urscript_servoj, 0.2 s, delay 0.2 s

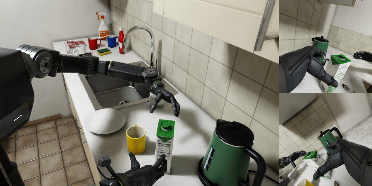R joints 59 26 -83 97 30 -9 113, 498 135 205, -22 94 -24, 97 23 0, 81, tips 13 -9 104, 17 87 105, 3 88 106, -10 88 102, -23 87 86. L joints -6 65 3 85 140 -53 -21, 481 388 189, 8 -88 -47, -99 0 -17, 81, tips 13 9 104, 18 -88 105, 3 -88 106, -10 -88 102, -24 -87 87. Torso joints 866. Camera 640 -293 706, -30 79 -53, 94 35 -1
servoj([1.0227, 0.4608, -1.4425, 1.6981, 0.5281, -0.1551, 1.9719]) # right
rq_move(0) # right
set_thumb([0.013, -0.009, 0.104]) # right
set_index([0.017, 0.087, 0.105]) # right
set_middle([0.003, 0.088, 0.106]) # right
set_ring([-0.010, 0.088, 0.102]) # right
set_little([-0.023, 0.087, 0.086]) # right
servoj([-0.1030, 1.1389, 0.0496, 1.4765, 2.4486, -0.9233, -0.3635]) # left
rq_move(0) # left
set_thumb([0.013, 0.009, 0.104]) # left
set_index([0.018, -0.088, 0.105]) # left
set_middle([0.003, -0.088, 0.106]) # left
set_ring([-0.010, -0.088, 0.102]) # left
set_little([-0.024, -0.087, 0.087]) # left
set_torso([0.866])

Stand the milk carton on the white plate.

servoj([1.0211, 0.4610, -1.4412, 1.6999, 0.5270, -0.1559, 1.9715]) # right
set_index([0.017, 0.088, 0.105]) # right
servoj([0.0474, 1.0182, -0.1004, 1.3456, 2.4740, -0.9128, -0.2182]) # left
set_thumb([0.012, 0.009, 0.104]) # left
set_middle([0.003, -0.087, 0.106]) # left
